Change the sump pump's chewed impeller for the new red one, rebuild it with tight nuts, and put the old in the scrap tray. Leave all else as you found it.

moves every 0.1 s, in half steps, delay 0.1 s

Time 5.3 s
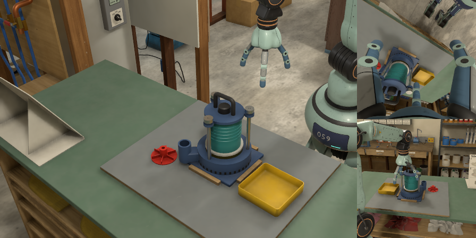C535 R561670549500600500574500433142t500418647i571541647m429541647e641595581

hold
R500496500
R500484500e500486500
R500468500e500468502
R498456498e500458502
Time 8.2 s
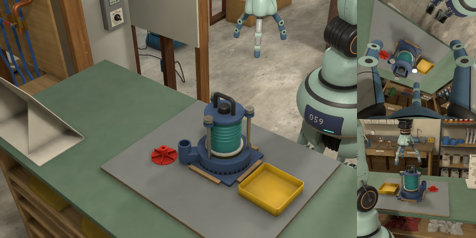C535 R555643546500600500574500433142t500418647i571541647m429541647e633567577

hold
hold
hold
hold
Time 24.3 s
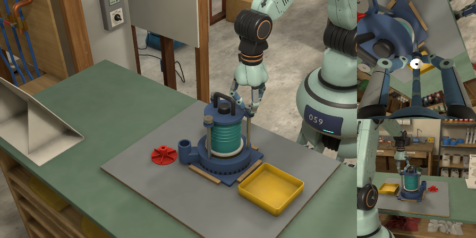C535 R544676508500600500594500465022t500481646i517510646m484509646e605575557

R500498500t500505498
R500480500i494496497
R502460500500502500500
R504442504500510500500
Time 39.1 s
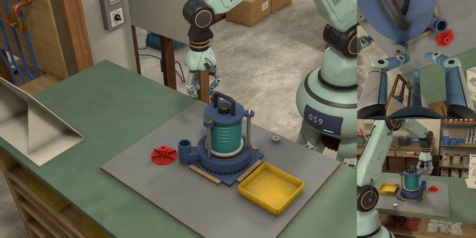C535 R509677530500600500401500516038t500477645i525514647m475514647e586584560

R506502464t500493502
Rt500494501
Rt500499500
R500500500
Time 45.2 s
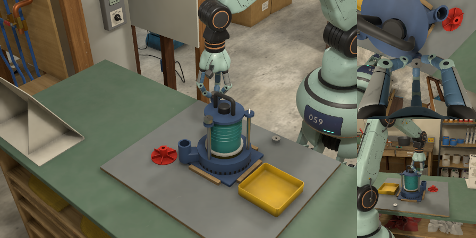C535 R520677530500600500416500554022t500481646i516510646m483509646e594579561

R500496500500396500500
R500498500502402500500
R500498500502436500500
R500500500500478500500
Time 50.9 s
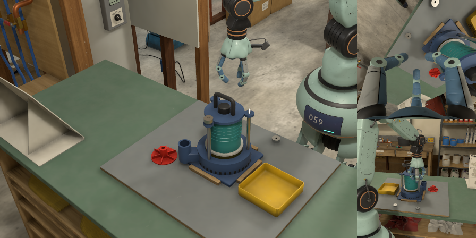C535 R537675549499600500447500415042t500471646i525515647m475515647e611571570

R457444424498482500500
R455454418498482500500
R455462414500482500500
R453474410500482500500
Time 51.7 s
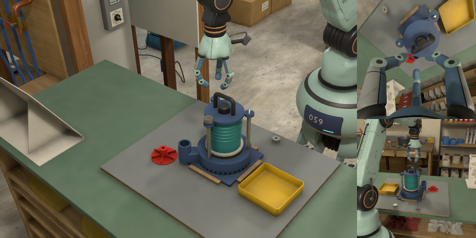C535 R518658512501600501471501404042t500471646i525515647m475515647e592582555

R453518412498482500500
R459528426500484500500
R468536444500488502500
R484534470498494502500
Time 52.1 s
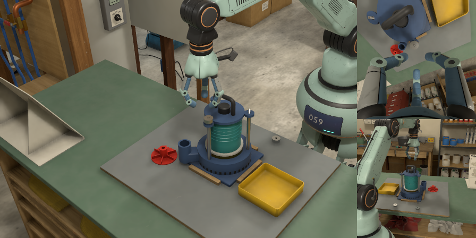C535 R509661494501600501484501401042t500471646i525515647m475515647e580596543

R496528490
R500514500498498500500
hold
hold
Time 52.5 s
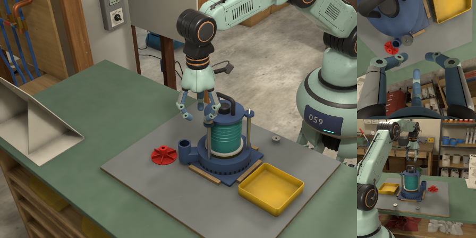C535 R507667490500600500487500401042t500471646i525515647m475515647e577600540

hold
hold
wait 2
R498512500
R498526500
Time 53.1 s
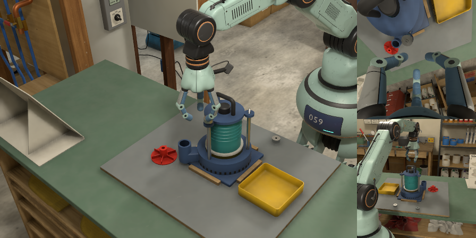C535 R507668490500600500487500401042t500471646i525515647m475515647e577600540

R498536500
R498538500
R500532500
R500520500
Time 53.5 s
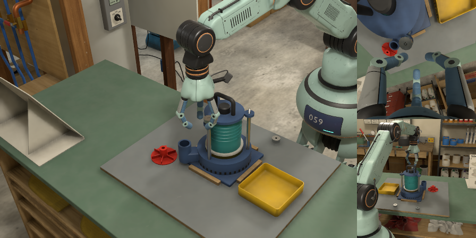C535 R506676490500600500487500401042t500471646i525515647m475515647e576601540

R500514500
R504510498
R520504490
R540500484
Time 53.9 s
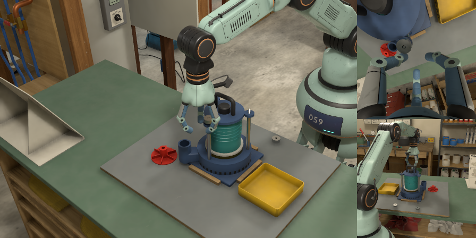C535 R507678489500600500487500401042t500471646i525515647m475515647e576602540

R554500490
R560502505t500495502
R538502526t500492503
R512500538
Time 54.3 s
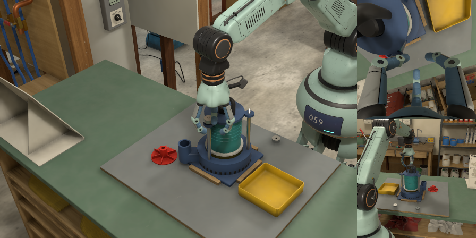C535 R518678490500600500487500401042t500471647i525515647m475515647e584594542

R482500532t500499500
R460500518
R448500508t500502499
R446500498
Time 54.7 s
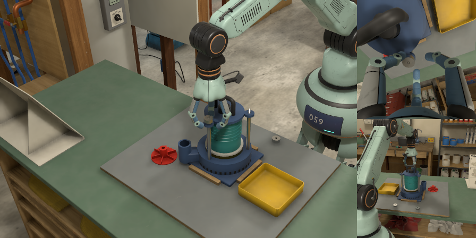C535 R512678495500600500487500401045t500466648i525515647m475515647e580595543

R462502478t500507499
R486500464
R518498466t500501500
R540500476t500499500
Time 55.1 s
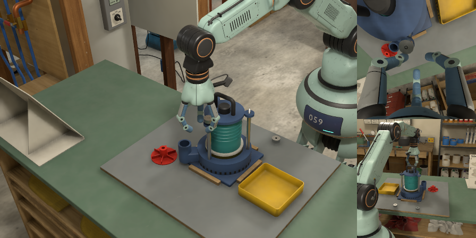C535 R508678489500600500487500401040t500473646i525515647m475515647e577601540

R552500490
R556500506t500494502
R540500526t500492502
R514500538t500493502
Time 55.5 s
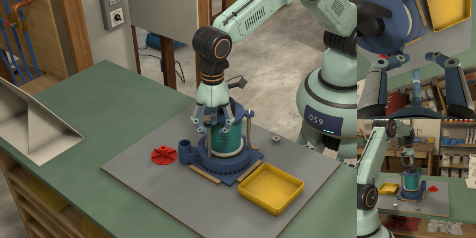C535 R518678489500600500487500401042t500471647i525515647m475515647e584594542

R482500532t500499500
R458500520t500501500
R448502508
R446502498t500506499
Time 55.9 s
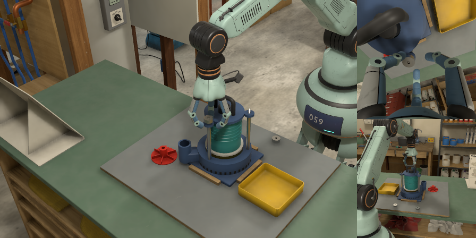C535 R511678495500600500487500401045t500466648i525515647m475515647e580596543

R464502478t500507498
R488500464t500504499
R518498466t500501500
R540500476t500499500
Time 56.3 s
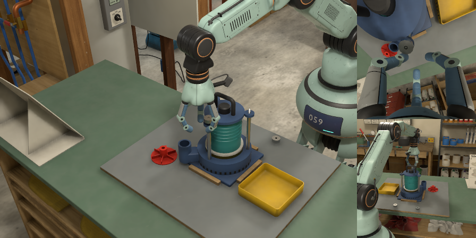C535 R507678489501600500487500401041t500472646i525515647m475515647e577601540

R552500490
R556500506t500494501
R538500526t500492502
R514500538
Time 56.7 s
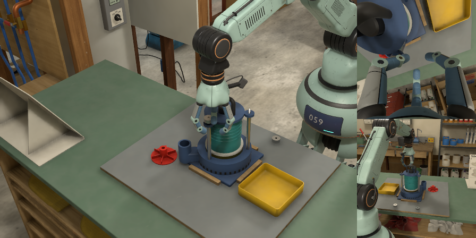C535 R518678489500600500487500401042t500471646i525515647m475515647e584593542

R482500532t500499501
R460500520t500501500
R448502508t500502500
R446502498t500505499
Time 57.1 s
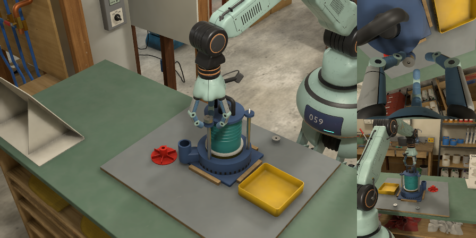C535 R511677495500600500487500401045t500466648i525515647m475515647e580595543

R462502478t500507499
R488500464t500504499
R518500466t500501500
R540500476t500499500
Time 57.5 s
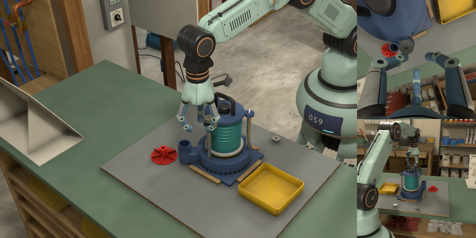C535 R507678490501600500487500401041t500472647i525515647m475515647e577601540

R552498490
R556500506t500494501
R538500526t500492502
R514500538t500493502
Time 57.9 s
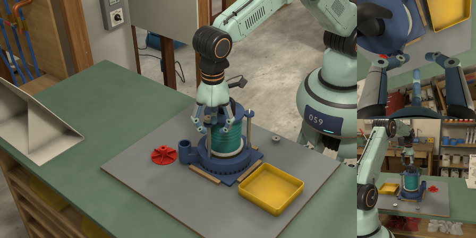C535 R518678490500600500487500401042t500471646i525515647m475515647e584593542

R482500532t500499501
R460500520t500501500
R450502508
R446502498t500505499
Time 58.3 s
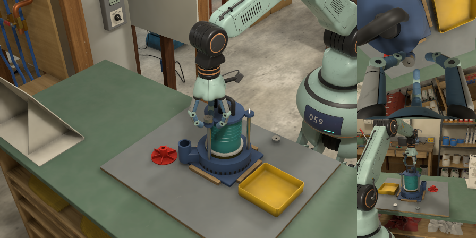C535 R513677495500600500487500401045t500466648i525515647m475515647e582594544

R462502478t500507498
R486500464t500504499
R518500466t500501500
R540500476t500499500
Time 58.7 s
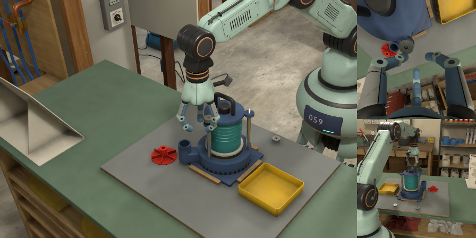C535 R508678489500600500487500401041t500473646i525515647m475515647e577601540

R552498490
R556500506t500494501
R540502526t500492502
R514500538t500493502
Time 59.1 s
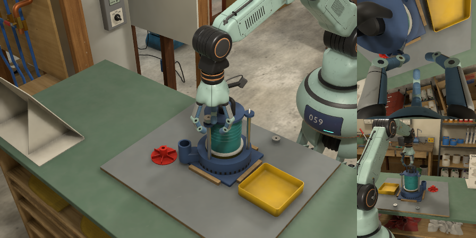C535 R517678488500600500487500401041t500473646i525515647m475515647e583595540

R482500532t500499501
R460500518t500501500
R450500508
R446502498t500506499
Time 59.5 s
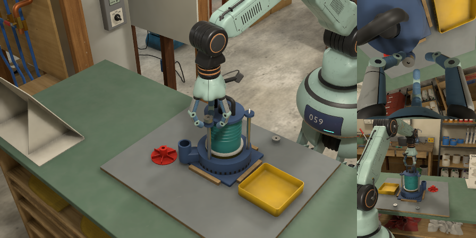C535 R512677495500600500487500401046t500465648i525515647m475515647e581595543

R462502478t500507498
R486502464t500504499
R518500466t500501500
R540500476t500499500
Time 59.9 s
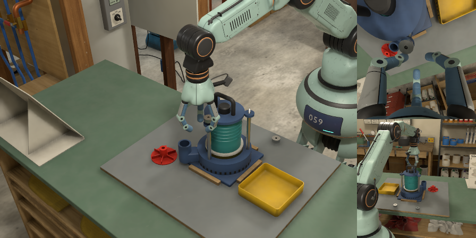C535 R508678489500600500487500401041t500473646i525515647m475515647e577601540

R552498492
R556498504t500494502
R536500508t500492503
R512502504t500494502
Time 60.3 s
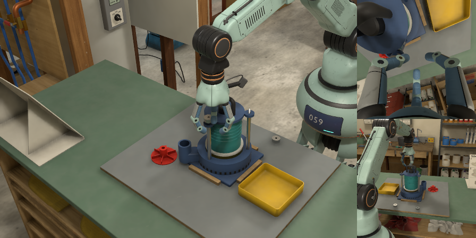C535 R518677488500600500487500401042t500471647i525515647m475515647e584594541

Rt500499500
Rt500501499
R502498504
R504498518
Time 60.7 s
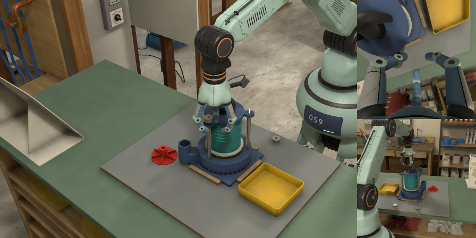C535 R517677488500600500487500401042t500470647i525515647m475515647e584594541

R502500532
R482500532
R460498522
R448500508
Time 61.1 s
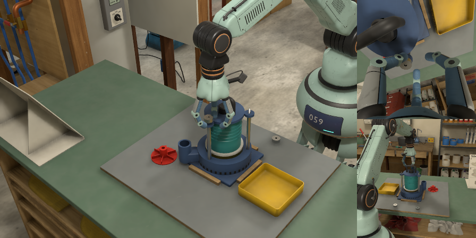C535 R516677494501600500487500401043t500469647i525515647m475515647e584592544

R444502498t500505500
R462502478t500507499
R488502464
R518500466t500501500
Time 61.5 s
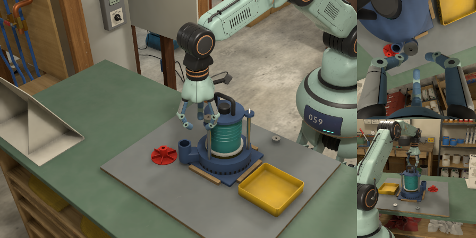C535 R507677492501600500487500401041t500472647i525515647m475515647e577599542

R540500476t500499500
R552498490
R556500504t500494501
R538500526t500492502
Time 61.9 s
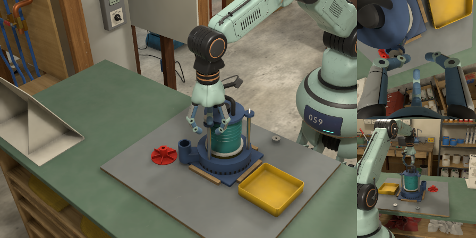C535 R515677487500600500488500401038t500476645i525515647m475515647e581597540

R512500538
R482500532t500499500
R460500520t500501500
R448500508
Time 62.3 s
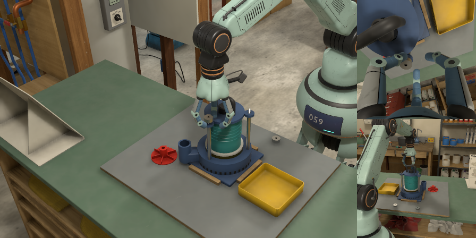C535 R514677494500600500487500401045t500466647i525515647m475515647e583594544

R446500498t500505499
R462502478t500507499
R488502464t500504499
R518500466t500501500
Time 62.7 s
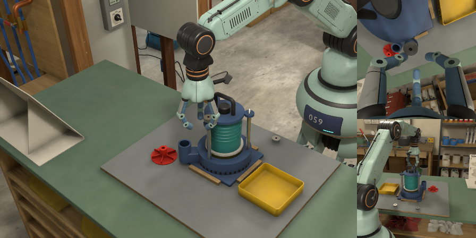C535 R506677492501600500487500401042t500471647i525515647m475515647e577599542

R540500476t500499500
R552500492
R556500506t500494501
R538500526t500492502
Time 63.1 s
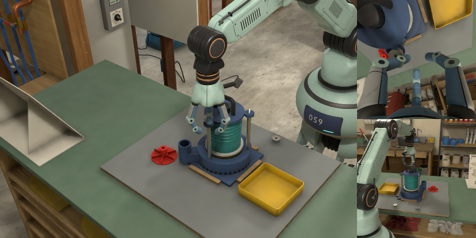C535 R515677487500600500488500401038t500477645i525515647m475515647e581597540

R514500538t500493502
R482500532t500499501
R460500520t500501500
R448500508
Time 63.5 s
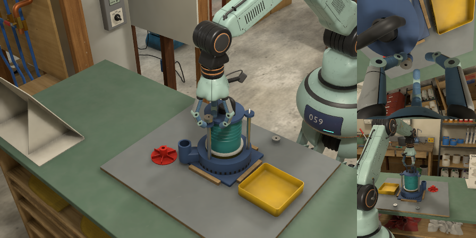C535 R515677494500600500487500401044t500468647i525515647m475515647e584592544

R448500502t500505499
R474502508t500507498
R506502518t500504499
R530500522t500501500
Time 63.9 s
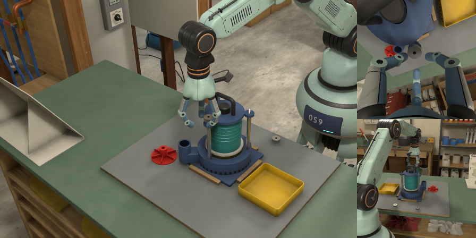C535 R508677496501600500487500401042t500472646i525515647m475515647e578597543

R534500516500508502500t500505500i494496499m505497500
R520500506500546500500t500511500i489493499m510494500
R506500500500578500500t500511500m510494500
R500500500500558500500t500502500i496498499m503498499
